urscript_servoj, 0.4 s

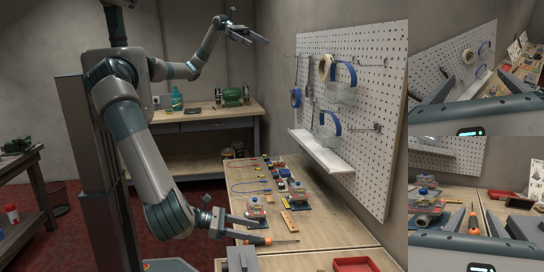R joints 31 40 -108 104 -50 -90 -58, 495 -244 62, 96 -11 -25, -12 -99 0, 62. L joints 65 63 -22 112 -84 73 0, 624 313 693, 63 -63 -46, -71 -71 0, 128. Torso joints 862. Base. Camera 364 -1041 700, -3 95 -32, 100 0 -9
servoj([0.5493, 0.6975, -1.8792, 1.8099, -0.8785, -1.5764, -1.0181]) # right
rq_move(132) # right
servoj([1.1386, 1.0916, -0.3860, 1.9490, -1.4595, 1.2823, 0.0012]) # left
rq_move(0) # left
set_torso([0.862])
set_base([0.000, 0.000, 0.0000])

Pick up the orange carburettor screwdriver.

servoj([0.5312, 0.6566, -1.8971, 1.6963, -0.8875, -1.5478, -0.9480]) # right
set_base([0.000, 0.000, -0.0001])
